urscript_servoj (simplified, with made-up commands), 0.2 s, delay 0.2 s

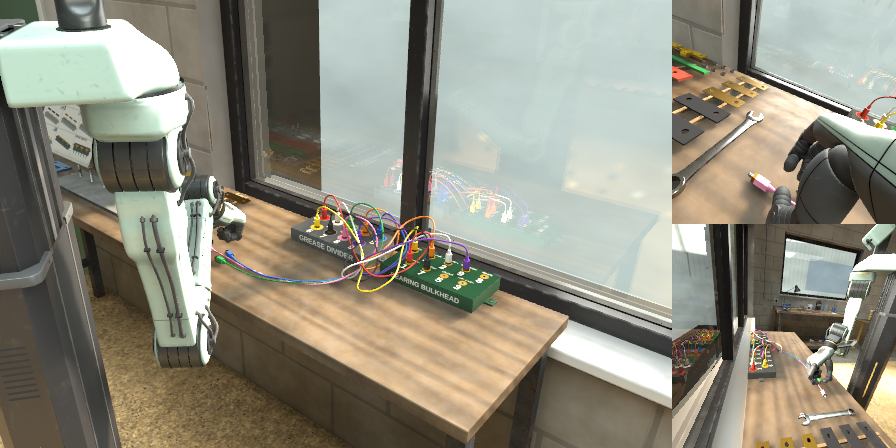R joints -80 6 124 -8 -89 40, 167 516 29, -24 25 -94, 73 69 -1, 11, tips 22 35 129, 23 78 131, 8 52 89, -14 48 80. Torso joints 536. Base. Camera 182 -883 742, 19 88 -44, 98 -21 0
servoj([-1.3915, 0.1056, 2.1590, -0.1322, -1.5563, 0.7051])
rq_move(230)
set_thumb([0.022, 0.035, 0.129])
set_index([0.023, 0.078, 0.131])
set_middle([0.008, 0.052, 0.089])
set_ring([-0.014, 0.048, 0.080])
set_torso([0.536])
set_base([0.000, 0.000, 0.0000])

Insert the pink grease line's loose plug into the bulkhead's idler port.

servoj([-1.4277, 0.1122, 2.0982, -0.1509, -1.5037, 0.7298])
set_thumb([0.022, 0.035, 0.128])
set_base([0.000, 0.000, 0.0002])
